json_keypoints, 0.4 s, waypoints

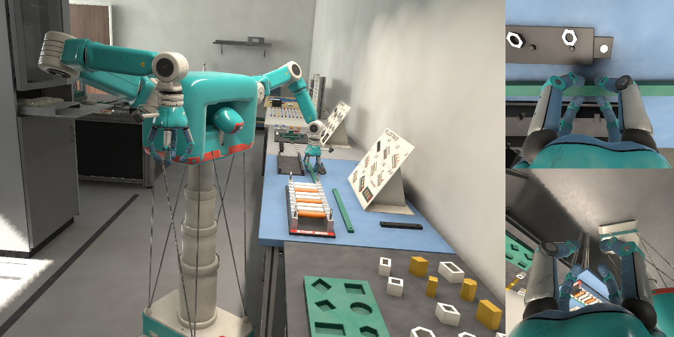R 303 -481 303, 1 -1 -100, -57 82 -1, 42, tips 0 -28 123, 28 0 123, 0 27 123, -28 0 123. L 183 641 16, 0 0 -100, 97 -24 0, 25, tips 0 19 122, 19 0 122, 0 -20 122, -20 0 123. Base. Camera 980 -1177 559, -51 81 -27, 84 55 6
{"right": {"points": [301.7, -480.0, 423.4, 320.3, -506.1, 303.7, 285.2, -455.2, 303.1], "thumb": [0.0, -27.8, 123.0], "index": [27.6, 0.0, 123.1], "middle": [0.0, 27.4, 123.2], "ring": [-27.5, 0.0, 123.1]}, "left": {"points": [182.8, 640.3, 136.1, 205.4, 635.3, 16.2, 161.1, 646.0, 16.1], "thumb": [0.0, 18.7, 122.5], "index": [19.1, 0.0, 122.0], "middle": [0.0, -20.2, 121.8], "ring": [-19.9, 0.0, 122.5]}, "base": [0.0, 0.0, 0.000]}

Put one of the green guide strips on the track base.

{"right": {"points": [301.8, -480.2, 423.3, 320.4, -506.5, 303.6, 285.1, -455.3, 303.0], "thumb": [0.0, -27.4, 123.0], "index": [27.5, 0.0, 123.0], "middle": [0.0, 27.1, 123.3], "ring": [-27.2, 0.0, 123.1]}, "left": {"points": [188.6, 629.5, 204.7, 204.0, 626.4, 84.8, 174.1, 633.5, 84.7], "thumb": [0.0, 2.7, 113.5], "index": [-3.4, 0.0, 109.5], "middle": [0.0, 2.3, 109.8], "ring": [4.6, 0.0, 108.5]}}
